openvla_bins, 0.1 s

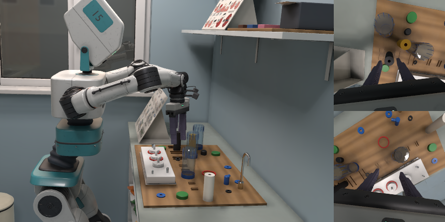R 52 125 1598, 4 99 15, -51 15 -85, 73. L 58 86 1878, -5 98 22, 42 22 -88, 52. Base. Camera 619, 5 -98 -22

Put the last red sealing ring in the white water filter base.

146 125 124 130 121 129 146 128 128 128 128 128 128 103 128 128 128
